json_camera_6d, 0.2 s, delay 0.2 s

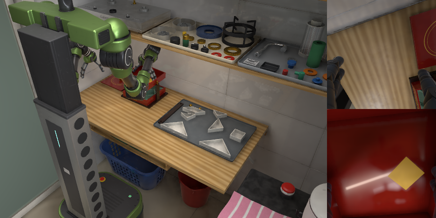R -132 -227 2044, -4 79 62, 81 39 -44, 126, tips 0 -94 135, 12 89 138, -12 89 138. L -490 -249 2055, 0 81 59, 86 -31 41, 126, tips 0 75 145, 12 -74 147, -12 -74 147. Base. Camera 1183, -1 -81 -59
{"right": {"position": [-0.132, -0.227, 2.044], "rotation": [0.584, -0.483, 0.653, 0.811, 0.385, -0.440], "gripper": 0.126, "thumb": [0.000, -0.094, 0.135], "index": [0.012, 0.089, 0.138], "middle": [-0.012, 0.089, 0.138]}, "left": {"position": [-0.490, -0.249, 2.055], "rotation": [-0.517, -0.503, 0.693, 0.856, -0.308, 0.415], "gripper": 0.126, "thumb": [0.000, 0.075, 0.145], "index": [0.012, -0.074, 0.147], "middle": [-0.012, -0.074, 0.147]}, "base": [0.000, 0.000, 0.000]}

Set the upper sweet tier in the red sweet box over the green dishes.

{"right": {"position": [-0.133, -0.215, 2.054], "rotation": [0.583, -0.485, 0.651, 0.812, 0.369, -0.452], "gripper": 0.126, "thumb": [0.000, -0.109, 0.120], "index": [0.012, 0.106, 0.126], "middle": [-0.012, 0.105, 0.126]}, "left": {"position": [-0.490, -0.249, 2.055], "rotation": [-0.517, -0.503, 0.693, 0.856, -0.308, 0.415], "gripper": 0.126, "thumb": [0.000, 0.075, 0.145], "index": [0.012, -0.074, 0.147], "middle": [-0.012, -0.074, 0.147]}, "base": [0.000, 0.000, 0.000]}
